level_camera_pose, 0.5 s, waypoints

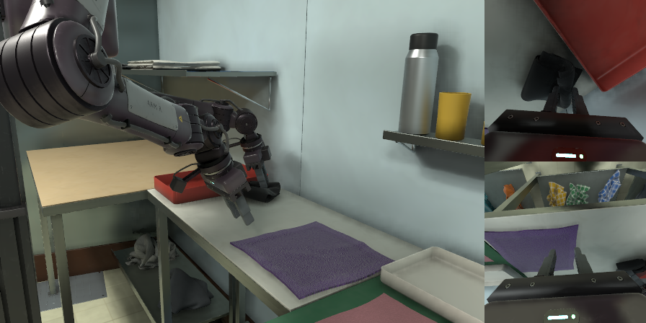R 0 306 771, 38 89 24, -53 0 85, 36. L 69 345 1148, 30 94 15, 20 -22 96, 24. Base. Camera 388, 0 24 97, 100 0 0
R500576443538589524447500585036 L517586537530594515520478596024 B500500500

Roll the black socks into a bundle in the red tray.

L519581539535591521520471594060
